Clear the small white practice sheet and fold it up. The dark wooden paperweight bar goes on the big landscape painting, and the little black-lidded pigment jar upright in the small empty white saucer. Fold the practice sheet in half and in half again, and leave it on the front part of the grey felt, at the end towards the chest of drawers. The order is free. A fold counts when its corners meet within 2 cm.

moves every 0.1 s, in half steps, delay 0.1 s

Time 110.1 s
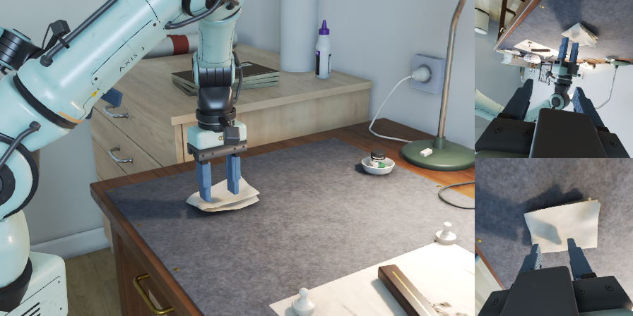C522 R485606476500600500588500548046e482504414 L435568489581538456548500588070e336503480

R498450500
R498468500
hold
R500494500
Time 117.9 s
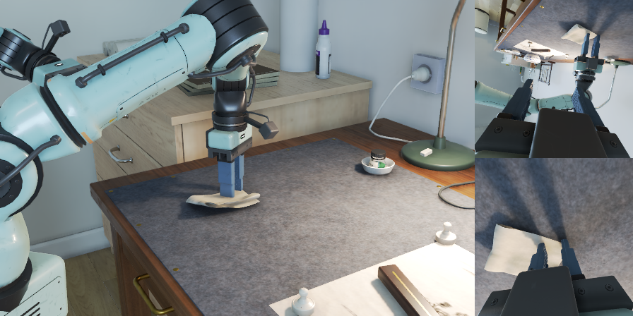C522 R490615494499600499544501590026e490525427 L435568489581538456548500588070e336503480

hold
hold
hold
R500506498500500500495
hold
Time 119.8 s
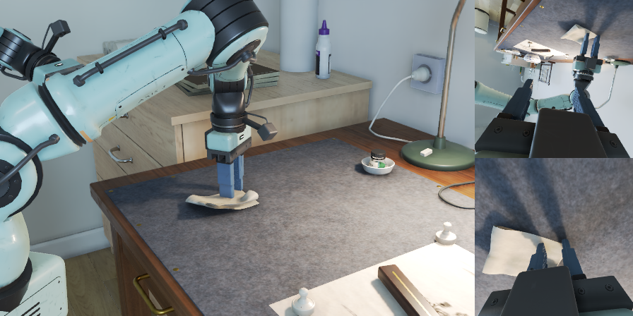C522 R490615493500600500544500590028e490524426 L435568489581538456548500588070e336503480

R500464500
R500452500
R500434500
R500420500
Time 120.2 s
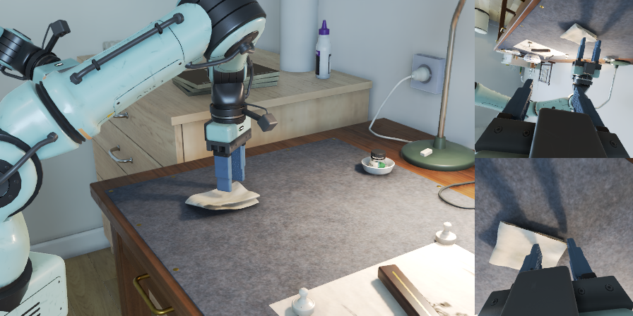C522 R490608493500600500544500590045e489520425 L435568489581538456548500588070e336503480

R500418500e487464483
R498428500
R498452500
R500474500
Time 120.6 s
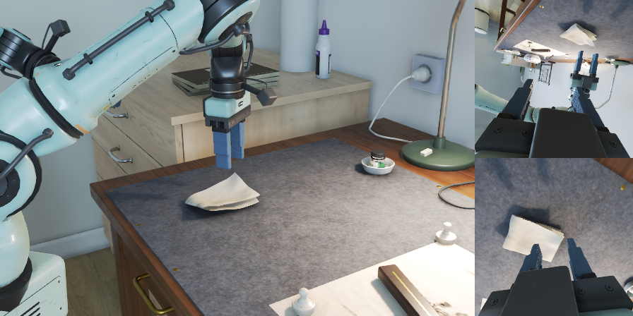C522 R490597493500600500544500590045e487515422 L435568489581538456548500588070e336503480

hold
hold
hold
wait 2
R498504498500510500512
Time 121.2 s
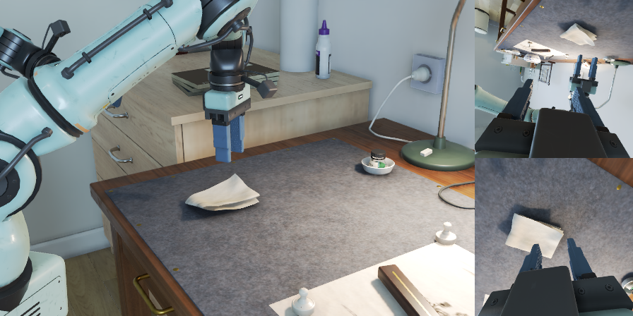C522 R490596493500600500544500590045e487514422 L435568489581538456547500588070e336503480

R496510496500522500500
R493516491500540500500
R489524489500556500500
R487530487500570500500
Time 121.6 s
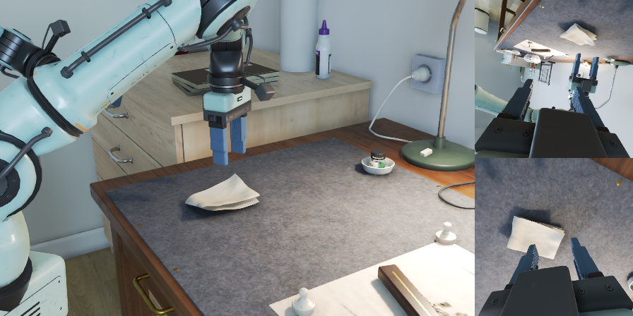C522 R489597493500600500555500584057e486513422 L435568489581538456547500588070e336503480

R487534485500576500500
R487536487500568500500
R491540489500554500500
R493548491500534500500
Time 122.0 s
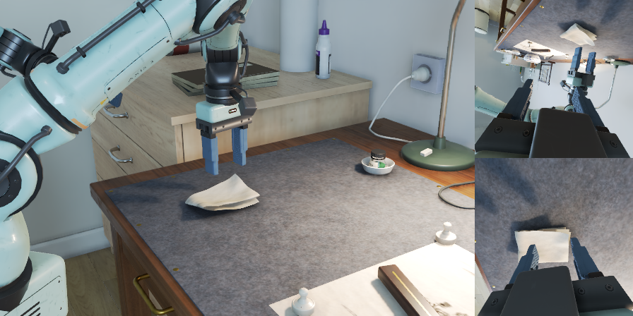C522 R487602491500600500582500558057e485512423 L435568489581538456547500588070e336503480

R496556496e513528509
R498558498
R500552500
R500544500
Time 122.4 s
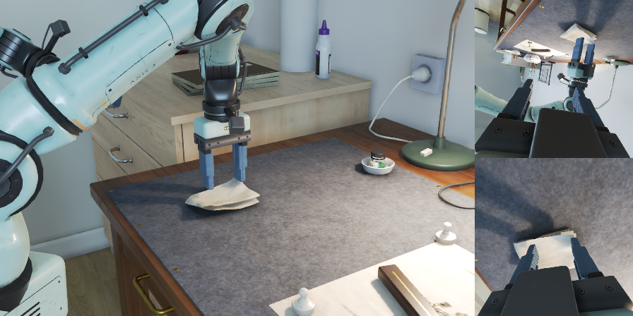C522 R486610490500600500588500548057e487516424 L435568489581538456547500588070e336503480

R500534500
hold
R500512500500500500493
hold
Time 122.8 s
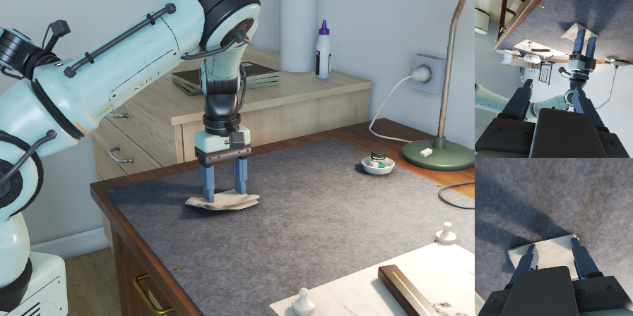C522 R486615490500600500588500548057e488519425 L435568489581538456547500588070e336503480

hold
hold
R500506500500500500495
hold
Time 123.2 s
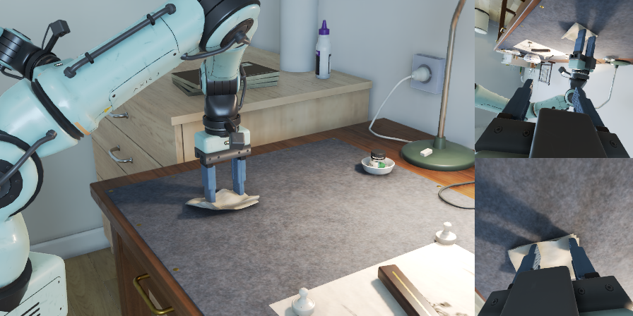C522 R486615490500600500588500548046e488519426 L435568489582538456547500588070e336503480

R500506498500500500494
hold
R500506498500500502495
hold
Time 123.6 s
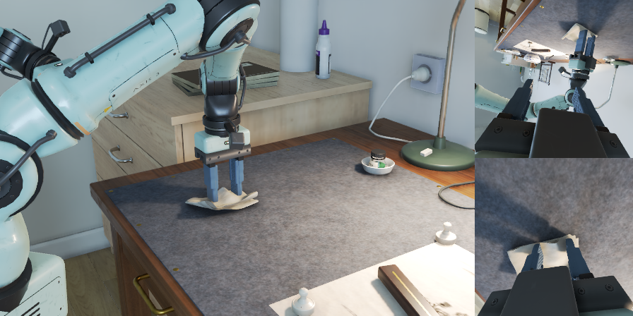C522 R487615490500600500588500548037e488518425 L435568489581538456547500588070e336503480

hold
hold
R500502498
R500500498
R500496498
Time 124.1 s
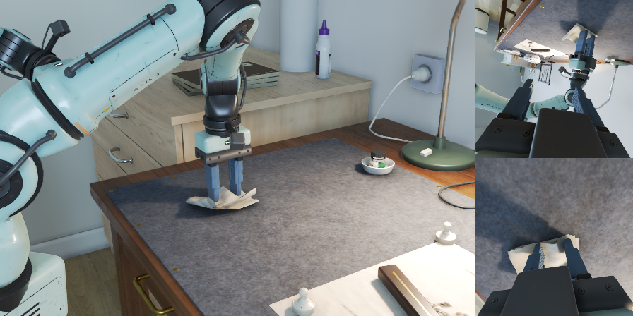C522 R487615490500600500588500548037e488519425 L435568489581538456547500588070e336503480

R500492498
R500488500
R500484500
hold
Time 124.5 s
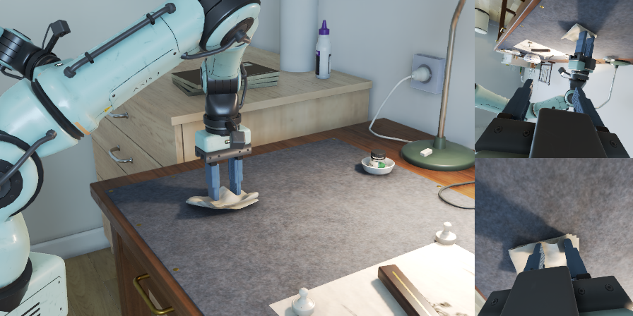C522 R486614490500600500588500548036e487518425 L435568489581538456548500588070e336503480

hold
hold
R500500500
R500500500500500500510
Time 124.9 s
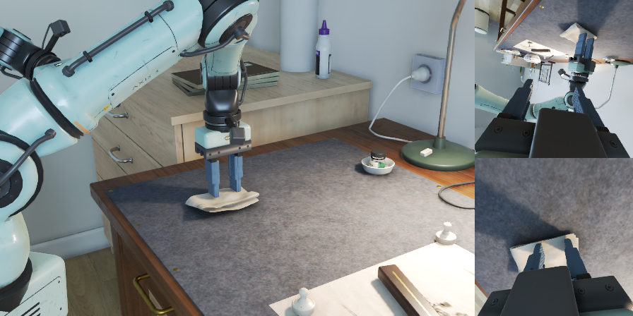C522 R487613490500600500588500548036e487517425 L435568489581538456547500588070e336503480

R500494500
R500482500
R500468500
R500458500
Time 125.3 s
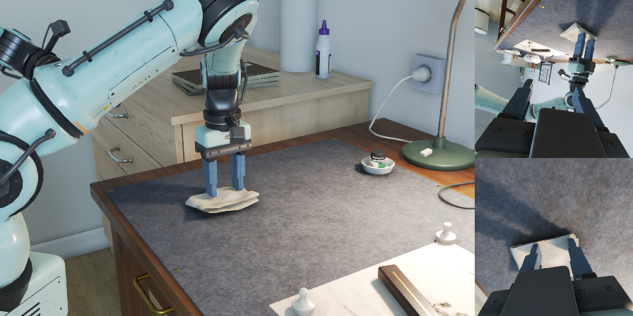C522 R487611490500600500588500548046e487516424 L435568489581538456547500588070e336503480

R500446500
R498434500
R498430500
R500434500
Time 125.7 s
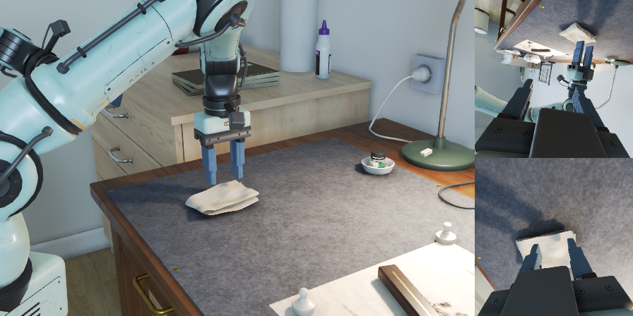C522 R487603490500600500588500548046e484511422 L435568489581538456548500588070e336503480

R500450500
hold
hold
hold
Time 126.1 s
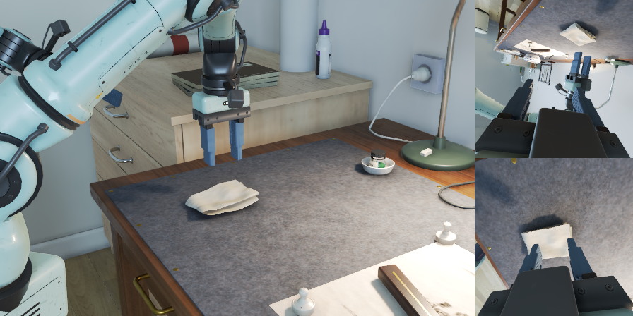C522 R486596490500600500588500548046e483508421 L435568489581538456548500588070e336503480

hold
R498498500500500500540
R488486495500500500540
R477468488500500500533
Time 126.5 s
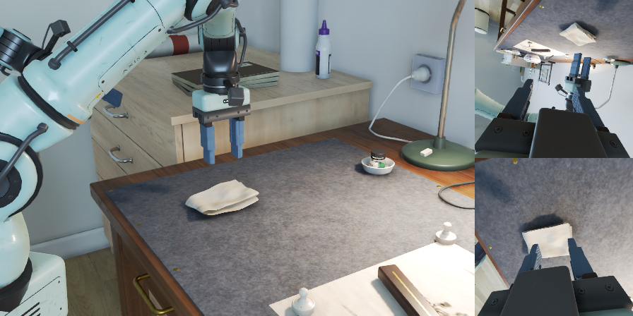C522 R486595490500600500588500548076e482508421 L435568489581538456547500588070e336503480

R460444479
R448426472
R446426470e457442465
R452438474e462452469
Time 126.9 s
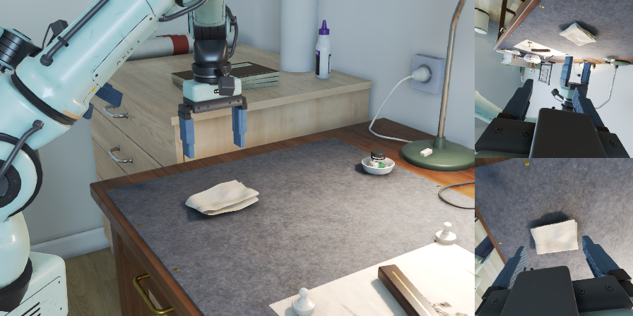C522 R481587487500600500588500548094e477500416 L435568489581538456548500588070e336503480

R467460483
hold
hold
R498498498
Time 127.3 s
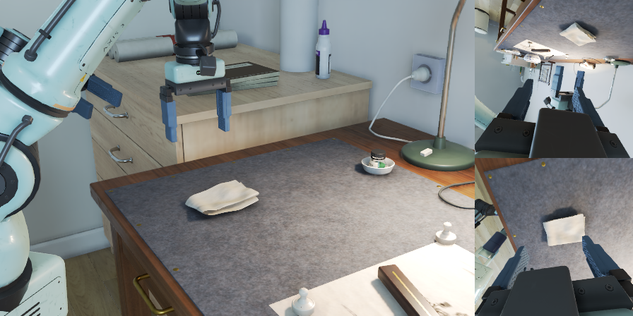C522 R476581484500600500588500548094e474496414 L435568489581538456548500588070e336503480

hold
hold
hold
hold
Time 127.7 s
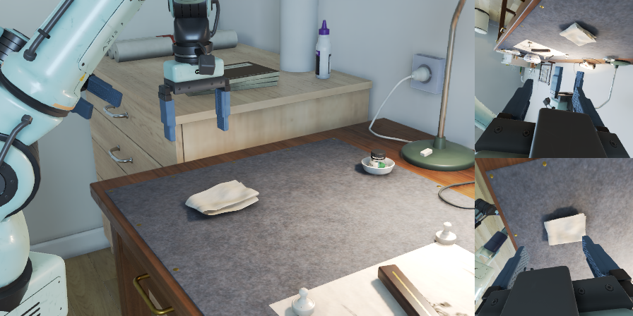C522 R475581484500600500588500548094e474496414 L435568489581538456547500588070e336503480

hold
hold
hold
hold
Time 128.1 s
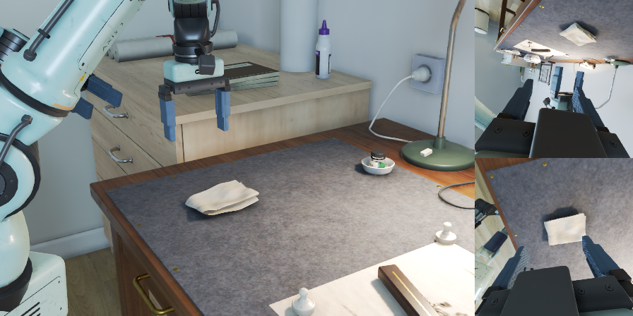C522 R475581484500600500588500548094e474496414 L435568489581538456547500588070e336503480

done
